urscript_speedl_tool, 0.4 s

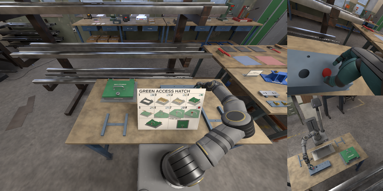R 442 592 597, -36 91 23, 50 -2 87, 22, tips 13 15 104, 13 63 105, 6 36 63. Base. Head 0 49. Camera 677, 0 75 66, 100 0 0

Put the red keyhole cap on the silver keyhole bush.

speedl(in_tool([-0.001, 0.001, 0.024, -0.01, 0.01, 0.02]), a=5)
rq_move(186)
set_thumb([0.000, 0.000, 0.000])
set_index([0.000, 0.000, 0.000])
set_middle([0.000, 0.000, 0.000])
set_base([0.000, 0.000, 0.000])
set_head([0.00, 0.00])
